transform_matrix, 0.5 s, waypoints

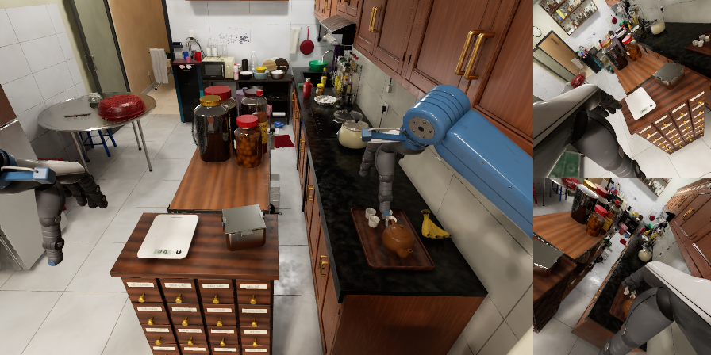R 774 -265 1489, 0 0 -100, 100 0 0, 136, tips 21 -15 175, 30 148 177, 6 149 178, -18 150 173, -40 147 146. L 598 402 1507, 0 0 -100, -100 0 0, 136, tips 21 15 175, 30 -148 177, 6 -149 178, -18 -150 173, -40 -147 146. Camera 149 3 1929, 83 2 -55, 2 -100 0
right matrix: 0.000 1.000 -0.001 0.774 1.000 0.000 -0.001 -0.265 -0.001 -0.001 -1.000 1.489; gripper: 0.136; thumb: 0.021 -0.015 0.175; index: 0.030 0.148 0.177; middle: 0.006 0.149 0.178; ring: -0.018 0.150 0.173; little: -0.040 0.147 0.146
left matrix: 0.000 -1.000 -0.002 0.598 -1.000 0.000 -0.001 0.402 0.001 0.002 -1.000 1.507; gripper: 0.136; thumb: 0.021 0.015 0.175; index: 0.030 -0.148 0.177; middle: 0.006 -0.149 0.178; ring: -0.018 -0.150 0.173; little: -0.040 -0.147 0.146

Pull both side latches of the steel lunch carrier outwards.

left gripper: 0.105; thumb: 0.105 -0.065 0.157; index: 0.035 -0.189 0.153; middle: 0.006 -0.182 0.171; ring: -0.020 -0.167 0.167; little: -0.044 -0.153 0.142
